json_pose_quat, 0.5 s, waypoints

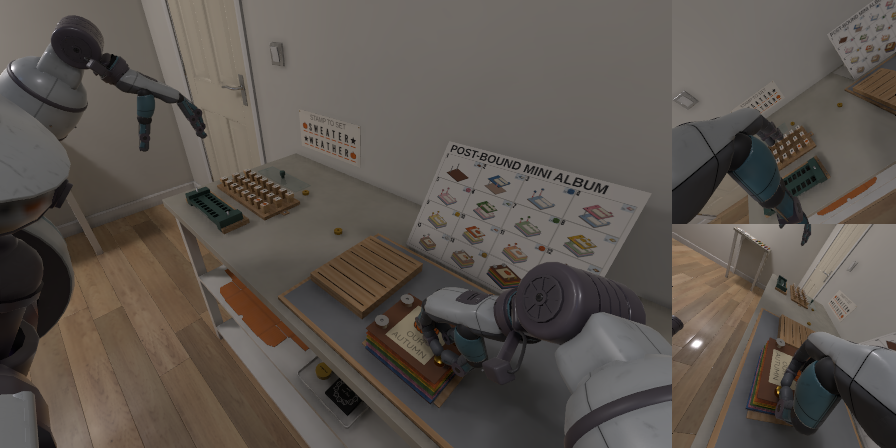R 618 -225 869, 1 3 -100, 21 98 4, 0, tips 24 47 133, 28 66 136, 9 55 93. L 490 527 1083, 0 0 -100, -100 0 0, 119, tips 21 14 152, 30 -130 154, 6 -130 154. Base. Camera 279 -374 1353, 53 65 -55, 76 -65 -3
{"right": {"position": [0.618, -0.225, 0.869], "rotation": [0.003, 0.105, 0.994, 0.017], "gripper": 0.000, "thumb": [0.024, 0.047, 0.133], "index": [0.028, 0.066, 0.136], "middle": [0.009, 0.055, 0.093]}, "left": {"position": [0.490, 0.527, 1.083], "rotation": [0.000, -0.707, 0.707, 0.000], "gripper": 0.119, "thumb": [0.021, 0.014, 0.152], "index": [0.030, -0.130, 0.154], "middle": [0.006, -0.130, 0.154]}, "base": [0.000, 0.000, 0.000]}

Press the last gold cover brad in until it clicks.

{"right": {"position": [0.618, -0.225, 0.859], "thumb": [0.024, 0.049, 0.133], "index": [0.028, 0.064, 0.135], "middle": [0.009, 0.054, 0.090]}}
